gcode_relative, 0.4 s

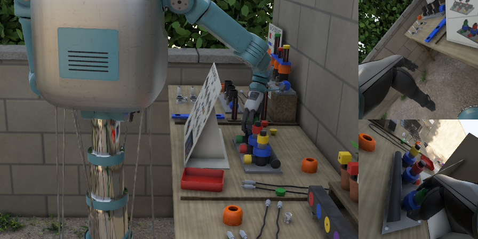R 267 -494 73, 0 0 -100, -90 43 0, 53, tips 14 12 124, 21 81 125, 4 80 125. L 282 -35 94, 0 0 -100, -100 0 0, 96, tips 15 12 123, 21 -106 124, 4 -106 125. Base. Camera -1522 -420 670, 95 11 -31, 12 -99 2

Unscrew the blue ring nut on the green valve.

T1 G91 G1 X-0.1 Y-0.2 Z-0.6 A0.0 B-0.1 C-16.8 S60.1
T1 M100 (thumb) -0.1 -7.6 0.0
T1 M100 (index) 0.0 6.5 0.0
T1 M100 (middle) -0.4 6.3 0.1
